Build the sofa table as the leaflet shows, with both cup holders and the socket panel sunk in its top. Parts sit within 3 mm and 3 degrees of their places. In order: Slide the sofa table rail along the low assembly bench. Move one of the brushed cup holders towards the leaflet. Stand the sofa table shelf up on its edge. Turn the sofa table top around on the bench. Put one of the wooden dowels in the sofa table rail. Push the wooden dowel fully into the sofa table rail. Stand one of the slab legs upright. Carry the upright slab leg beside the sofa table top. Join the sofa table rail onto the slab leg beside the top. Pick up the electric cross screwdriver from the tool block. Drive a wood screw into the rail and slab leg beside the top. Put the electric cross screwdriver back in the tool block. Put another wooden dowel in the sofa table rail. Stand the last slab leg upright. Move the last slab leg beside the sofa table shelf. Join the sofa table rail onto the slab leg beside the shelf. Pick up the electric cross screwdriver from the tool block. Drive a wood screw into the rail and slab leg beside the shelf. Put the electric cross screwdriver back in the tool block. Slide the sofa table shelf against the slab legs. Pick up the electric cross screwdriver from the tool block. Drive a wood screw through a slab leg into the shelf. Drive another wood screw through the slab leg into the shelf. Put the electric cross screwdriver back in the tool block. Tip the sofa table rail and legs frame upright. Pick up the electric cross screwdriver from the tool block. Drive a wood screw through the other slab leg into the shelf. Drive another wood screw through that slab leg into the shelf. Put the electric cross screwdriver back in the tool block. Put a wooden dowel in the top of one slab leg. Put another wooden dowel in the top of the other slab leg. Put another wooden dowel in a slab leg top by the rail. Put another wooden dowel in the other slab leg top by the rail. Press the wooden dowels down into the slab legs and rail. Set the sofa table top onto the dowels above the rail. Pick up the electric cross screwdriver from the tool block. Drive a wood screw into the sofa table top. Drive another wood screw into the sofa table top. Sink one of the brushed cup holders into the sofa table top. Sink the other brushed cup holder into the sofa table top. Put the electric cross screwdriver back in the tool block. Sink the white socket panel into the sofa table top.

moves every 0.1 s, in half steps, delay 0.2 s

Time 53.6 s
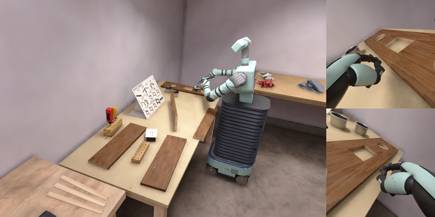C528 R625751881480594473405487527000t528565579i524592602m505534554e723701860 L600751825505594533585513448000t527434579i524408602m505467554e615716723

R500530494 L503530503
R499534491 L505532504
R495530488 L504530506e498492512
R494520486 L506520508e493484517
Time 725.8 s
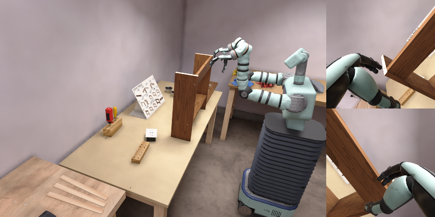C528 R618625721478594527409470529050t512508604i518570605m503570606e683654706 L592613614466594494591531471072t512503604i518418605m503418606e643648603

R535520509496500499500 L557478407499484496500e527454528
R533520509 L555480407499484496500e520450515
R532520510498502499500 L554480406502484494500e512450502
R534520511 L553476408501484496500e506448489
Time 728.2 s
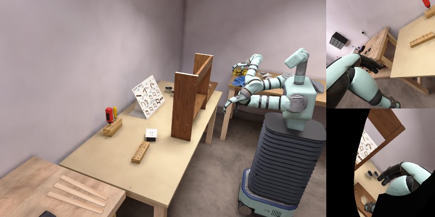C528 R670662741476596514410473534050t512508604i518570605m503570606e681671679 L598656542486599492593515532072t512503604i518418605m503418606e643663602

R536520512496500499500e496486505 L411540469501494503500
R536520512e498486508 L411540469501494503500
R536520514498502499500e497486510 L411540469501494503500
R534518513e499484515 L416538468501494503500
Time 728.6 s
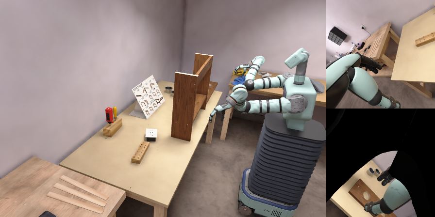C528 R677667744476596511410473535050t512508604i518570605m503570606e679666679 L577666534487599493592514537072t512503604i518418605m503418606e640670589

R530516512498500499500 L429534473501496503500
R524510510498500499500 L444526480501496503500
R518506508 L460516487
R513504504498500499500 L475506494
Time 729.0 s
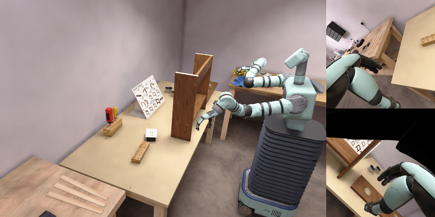C528 R683672746476596510410474535050t512508604i518570605m503570606e679661682 L560675527489599494590513542072t512503604i518418605m503418606e638671576

R510502503 L488500498499500504500
hold
hold
hold
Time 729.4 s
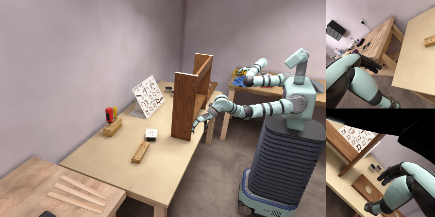C528 R685673747476597509410474536050t512508604i518570605m503570606e679660683 L555677526488599494589514543072t512503604i518418605m503418606e637670571

hold
hold
L501494503
R501498503
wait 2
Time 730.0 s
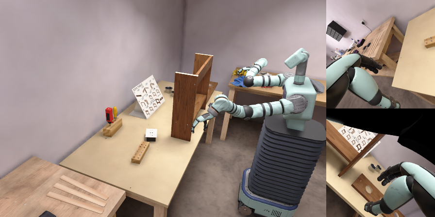C528 R685673747476597509410474536050t512508604i518570605m503570606e679660683 L554677526487599494589514543072t512503604i518418605m503418606e637670571

R504498501
L504496501
B501501499
B503506495
B506513489
B510520484
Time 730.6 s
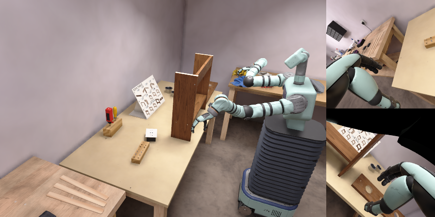C528 R685673747476597509410474536050t512508604i518570605m503570606e678660684 L554677526487599494589514543072t512503604i518418605m503418606e637670571

B514526479
B518532474
B521537469
B523542465
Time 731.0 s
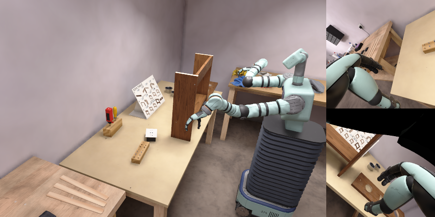C528 R685673745476597510412474540050t512508604i518570605m503570606e675660681 L543676530487599494591514538072t512503604i518418605m503418606e627670570

B526547461
B529551458
B530554456
B532557453
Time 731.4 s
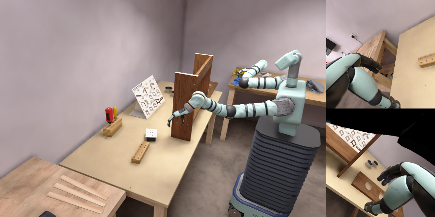C528 R682673738478597513417474549050t512508604i518570605m503570606e665660675 L518677539486599496595514528072t512503604i518418605m503418606e606670570

B534559451
B534559450
B534560450
B534560450
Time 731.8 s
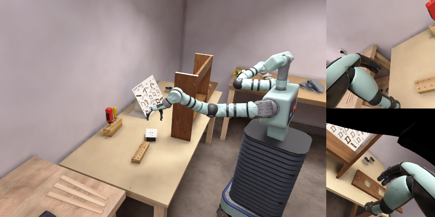C528 R677673728480597516425474561050t512508604i518570605m503570606e651660669 L486677556486599498598514514072t512503604i518418605m503418606e578670574

B534559451
B533557452
B531555454
B529552457
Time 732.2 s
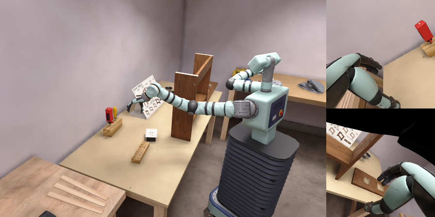C528 R670673720483597519435474572050t512508604i518570605m503570606e636660665 L455677579486599500599514499072t512503604i518418605m503418606e548670583

B527548460
B525544464
B522539468
B518534472
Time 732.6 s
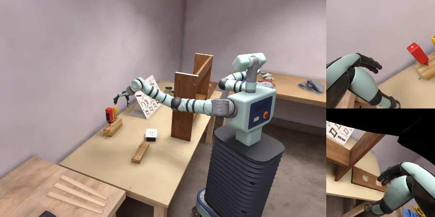C528 R663673713485597521446474580050t512508604i518570605m503570606e622660664 L430677603486599502598514485072t512503604i518418605m503418606e524670594

B515528477
B512522482
B508515488
B504508493
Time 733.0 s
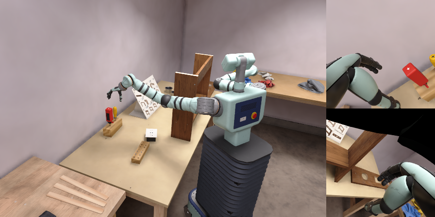C528 R658673709487597522453474584050t512508604i518570605m503570606e613660664 L417677621487599503596514476072t512503604i518418605m503418606e510670603

hold
hold
hold
hold
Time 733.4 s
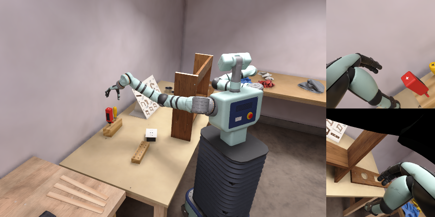C528 R657673709488597523455474586050t512508604i518570605m503570606e611660665 L413677626487599504596514474072t512503604i518418605m503418606e506670606

hold
R500502500 L500502500
R502514501e493502502 L502514501e498518506
R504532501e486500506 L504532501e498538514
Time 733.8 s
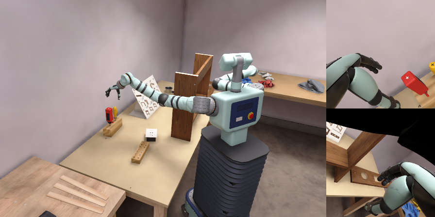C528 R657673709488597523455474586050t512508604i518570605m503570606e611660664 L414677626486599504596514474072t512503604i518418605m503418606e505670606

R502546501498500499500e484508510 L504546501498500499500e497552516
R502548501e486510510 L502546501e497552516
R503542499e488510511 L501540498e498550518
R503532497e490504511 L503530497e498544520
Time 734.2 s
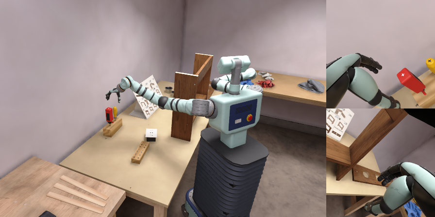C528 R657681709488597522455475586050t512508604i518570605m503570606e608661665 L414685626487599503596514474072t512503604i518418605m503418606e505678608

R504518495502500501500e492494512 L506516496502500501500e495536522
R506502496e496486507 L506498496e497516516
Re497492501
R503494497
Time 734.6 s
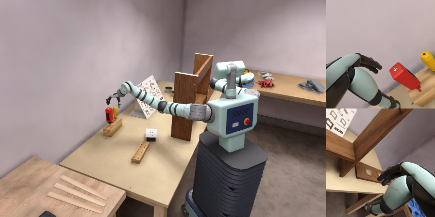C528 R657689709488597523455474586050t512508604i518570605m503570606e606660668 L414693626487599504596514474072t512503604i518418605m503418606e505688613

hold
L503498499
hold
L499490504501500503500
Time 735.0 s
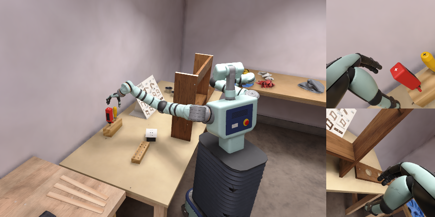C528 R657688708488597523455474586050t512508604i518570605m503570606e606658668 L414692626487599504596514474072t512503604i518418605m503418606e505688614

L491470516503502509500e488498486
L482450530506506514500e474498471
R503498497 L478444543507510517500e464494461
L479454552506512514500e459492451
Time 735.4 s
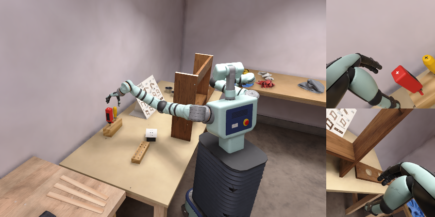C528 R657688709488597523455474586050t512508604i518570605m503570606e606658668 L412689628483599505595517474072t512503604i518418605m503418606e503687612

L481478551503510509500e458490442
L484512537500508500500e459490438
L484542516499502491500e463490438
L482560492498496487500e468490441
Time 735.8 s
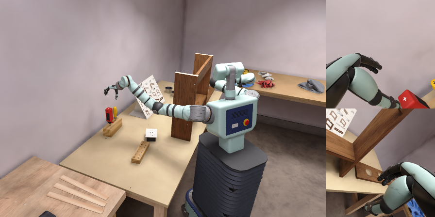C528 R657688708488597523455474586050t512508604i518570605m503570606e606658668 L407681639474596509591527468072t512503604i518418605m503418606e495685602

L482562471499492485500e476488450
L486554464498490487500e483490463
L492532472499492491500e490492478
L501512485499496496500e496494492
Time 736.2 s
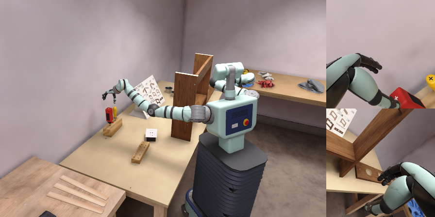C528 R657688708488597523455474586050t512508604i518570605m503570606e606658668 L402693638483598505594518469072t512503604i518418605m503418606e488683590

hold
hold
hold
L503504497
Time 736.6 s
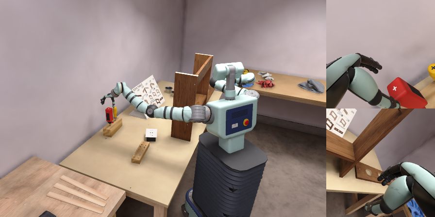C528 R657688709488597523455474586050t512508604i518570605m503570606e606658668 L401698635487599504595514473072t512503604i518418605m503418606e486682586

L503514497499502502500
L504526499
L506536500501504503500
L507540498501506503500
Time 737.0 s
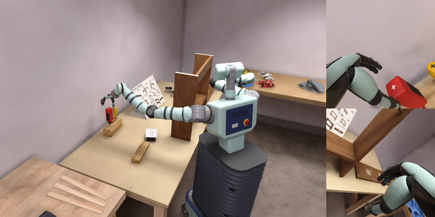C528 R657688708488597523455474586050t512508604i518570605m503570606e606658668 L401700634486599503595514472072t512503604i518418605m503418606e486683586

L507542498
L507538498500502500500
L505530497500502500500
L504524499
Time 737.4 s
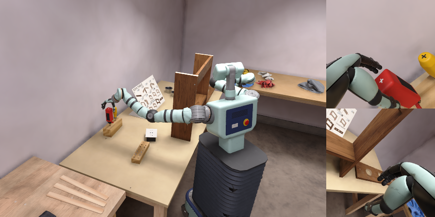C528 R657688708488597523455474586050t512508604i518570605m503570606e606658668 L401709635485599504594515470072t512503604i518418605m503418606e487690583

L504522499
L503514499
L503506499
L504500499
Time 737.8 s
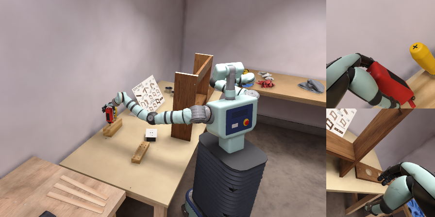C528 R657688708488597523455474586050t512508604i518570605m503570606e606658668 L402716635485599504594515469072t512503604i518418605m503418606e488693582

L505498497
hold
hold
Lt500497500m500502500
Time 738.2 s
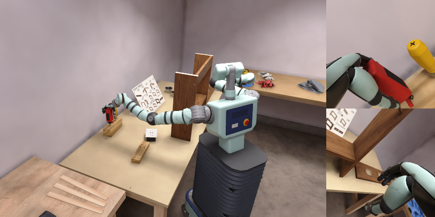C528 R657688708488597523455474586050t512508604i518570605m503570606e606658668 L402718635485599504594515469072t512503604i518418605m503418606e488694582

Lt500495500m500504500
Lt500495500m500504500
Lt500495500m500505500
Lt500495500m500505500
Lt500495500m500505500
Lt500495500m500505500
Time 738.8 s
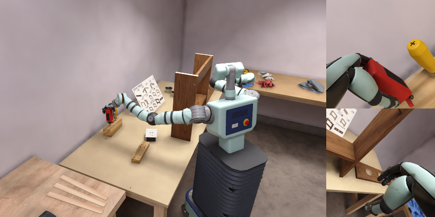C528 R657688708488597523455474586050t512508604i518570605m503570606e606658668 L402718635485599504594515469064t513497604i518418605m503423606e488694582

Lt500496500m500505500
Lt500496500m500505500
Lt500496500m500505500
Lt500496500m500505500
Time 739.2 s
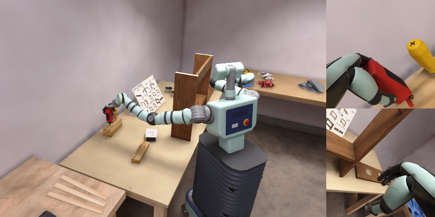C528 R657688708488597523455474586050t512508604i518570605m503570606e606658668 L402718635485599504594515469056t513492604i518418605m503429606e488694582

Lt500496500m500506500
Lm500506500
Li500503500m500502499
Lt501486498i500510501m500504498
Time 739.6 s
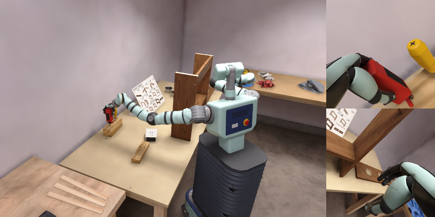C528 R657688708488597523455474586050t512508604i518570605m503570606e606658668 L402718635485599504594515469049t513488605i518418605m503435606e488694582

Lt502476494i500516501m500508497
Lt502474493i499515501m500510497
Lt502473493i499512500m500513497
Lt502472492i500507499
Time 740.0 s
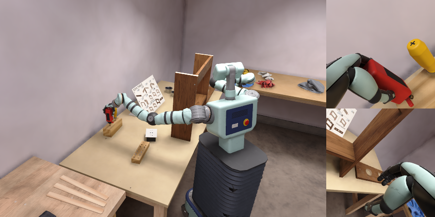C528 R657688708488597523455474586050t512508604i518570605m503570606e606658668 L402718635486599504594515469044t513486604i518424606m503435605e488694582

Li500504500
Li500501500
L503494499
L503488499
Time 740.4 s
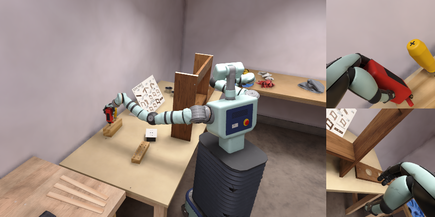C528 R657688708488597523455474586050t512508604i518570605m503570606e606658668 L402718635486599504594514469038t513485605i517433606m503436605e488694582

L503476499
L503458499
L504446499t501472492i500504500
L504438499
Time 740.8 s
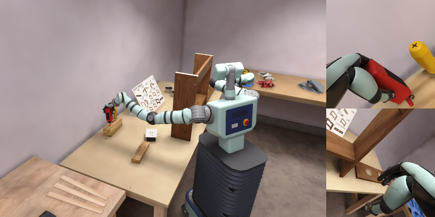C528 R657688709488597523455474586050t512508604i518570605m503570606e606658668 L402715635487599504594514469039t513485605i517432606m503436606e488693582

L507436498
L515440492
L526446490
L548452482
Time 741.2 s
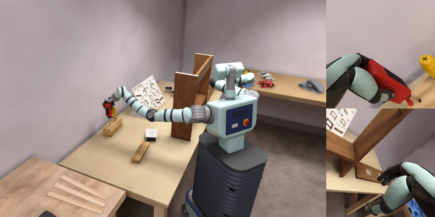C528 R657688708488597523455474586050t512508604i518570605m503570606e606658668 L402704634486599504594514469038t513485605i517433606m503436606e487688584

L563460474t500473492m501514496
L554472475
L539480483
L523488493
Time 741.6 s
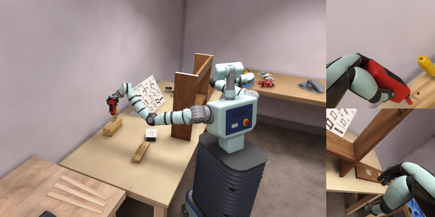C528 R657688708488597523455474586050t512508604i518570605m503570606e606658668 L412695630485599505594516469038t513484605i517433606m503436606e487694580

L509494497
hold
hold
hold
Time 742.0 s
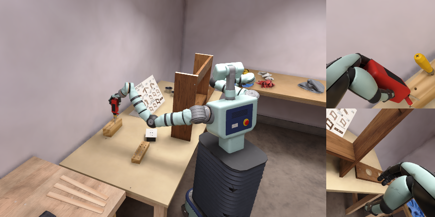C528 R657688709488597523455474586050t512508604i518570605m503570606e606658668 L415694629485599504594515469038t513484605i517433606m503436606e488697578

Re499526504
Re502540507
Re502542507
Re504538506
hold
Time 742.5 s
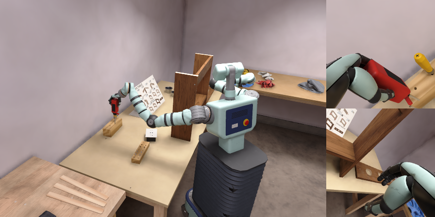C528 R657688708488597523455474586050t512508604i518570605m503570606e606662669 L415694629485599504594515469038t513484605i517433606m503436606e488697579

hold
hold
B498500502
B491496512
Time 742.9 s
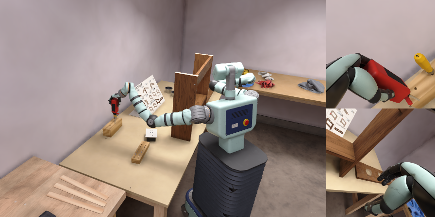C528 R657688708488597523455474586050t512508604i518570605m503570606e607666670 L415694629485599504594515469038t513484605i517433606m503436606e488697578

B478490528
B466484544
B457479555
B452477561
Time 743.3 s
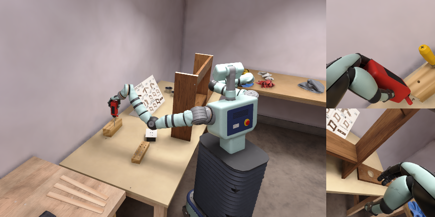C528 R654689708488597521451475584050t512508604i518570605m503570606e607665666 L416696618486599503595514473037t513484605i517433606m503436606e492697569

B452477562
B456478558
B464482547
B475488532
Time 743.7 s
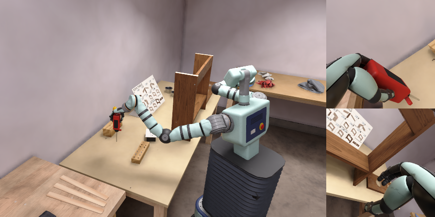C528 R649688697483597520437474573050t512508604i518570605m503570606e608665650 L431693565485599501598516491037t513484605i517433606m503436606e512697533

B488495516
hold
hold
hold
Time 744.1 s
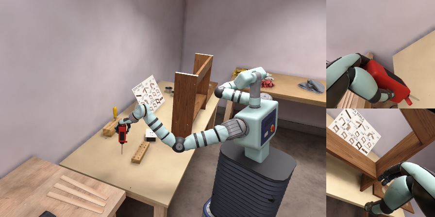C528 R646688693481597518430474567050t512508604i518570605m503570606e609667640 L443693539485599500599515501037t512484605i517433606m503436606e527697515

hold
hold
hold
hold
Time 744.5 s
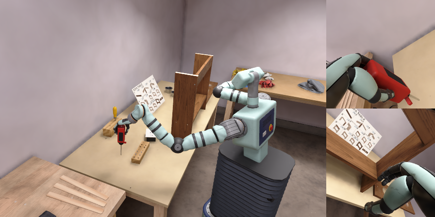C528 R644689693481597517430475566050t512508604i518570605m503570606e609666640 L441694539485599499599515501037t512484605i517433606m503436606e527697515

hold
Lt500473492i501503500
hold
L510494503500502500500
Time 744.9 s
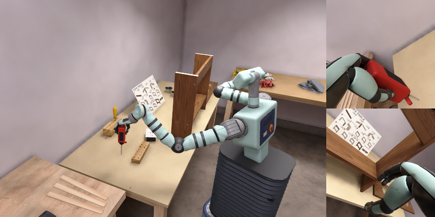C528 R644688693481597518430474566050t512508604i518570605m503570606e609666640 L441694539485599499599515501037t512484605i517433606m503436606e527697515

L515496507500506500500
L520498515500514500500
L527500521501520498500
L535504528499524497500
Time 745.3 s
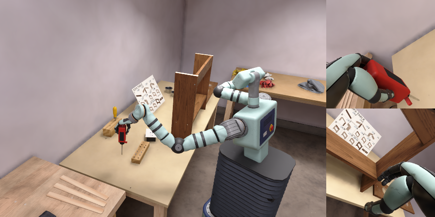C528 R644688693481597518430474566050t512508604i518570605m503570606e609666640 L443694540485599500599515499037t512484605i518433606m503435606e527698515

L541506534499530497500
L545506538501534496500
L545508538499534496500
L546506540499536496500
